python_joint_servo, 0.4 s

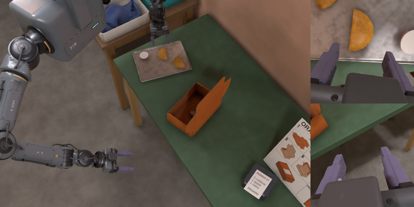R joints 67 64 -129 105 26 -1 64, 458 -234 189, 63 60 -50, 69 -72 0, 60. L joints 11 94 -96 114 2 -14 44, 99 462 87, 12 -12 -99, -71 -71 0, 72. Torso joints 587. Base. Camera 980 -588 1618, -36 39 -85, 80 60 -7
right.servo_j([1.161, 1.126, -2.251, 1.835, 0.456, -0.025, 1.119])
right.gripper.move(0.060)
left.servo_j([0.188, 1.635, -1.667, 1.997, 0.031, -0.240, 0.776])
left.gripper.move(0.072)
torso.move(0.587)
base.move(0.000, 0.000, 0.000)

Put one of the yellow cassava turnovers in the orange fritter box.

left.servo_j([0.193, 1.517, -1.651, 1.898, 0.014, -0.260, 0.812])
left.gripper.move(0.068)
